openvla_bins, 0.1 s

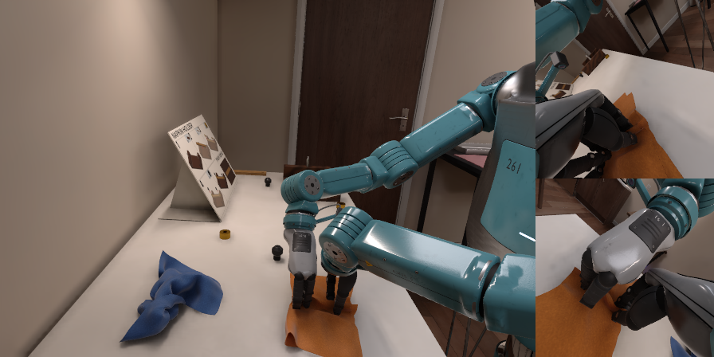R 66 238 653, -5 95 30, -10 29 -95, 0, tips 16 32 125, 24 46 124, 5 49 125. L 135 240 656, -5 95 31, -10 30 -95, 1, tips 14 -32 125, 20 -47 124, 3 -48 126. Base. Camera 436, 4 -95 -30

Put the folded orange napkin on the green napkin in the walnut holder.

128 125 127 128 128 128 0 128 128 128 128 128 128 128 128 128 128 124 127 128 128 128 0 128 128 128 128 128 128 128 128 128 128 128 128
